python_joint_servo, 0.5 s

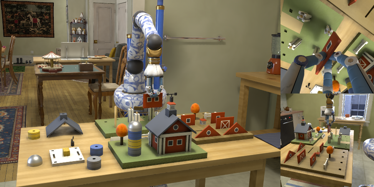R joints -12 27 2 89 -1 63 -8, 544 116 173, 1 1 -100, 93 37 2, 3, tips 0 -10 146, 8 6 147, -7 6 147. Torso joints 512. Base. Camera 2021 96 488, -98 -3 -21, -3 100 2
arm.servo_j([-0.201, 0.478, 0.042, 1.548, -0.015, 1.099, -0.138])
arm.gripper.move(0.003)
arm.move_thumb(0.000, -0.010, 0.146)
arm.move_index(0.008, 0.006, 0.147)
arm.move_middle(-0.007, 0.006, 0.147)
torso.move(0.512)
base.move(0.000, 0.000, 0.000)

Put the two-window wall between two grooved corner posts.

arm.servo_j([-0.163, 0.479, 0.034, 1.595, -0.015, 1.056, -0.183])
arm.gripper.move(0.000)
arm.move_thumb(0.000, 0.009, 0.134)
arm.move_index(0.004, -0.007, 0.142)
arm.move_middle(-0.003, -0.006, 0.143)
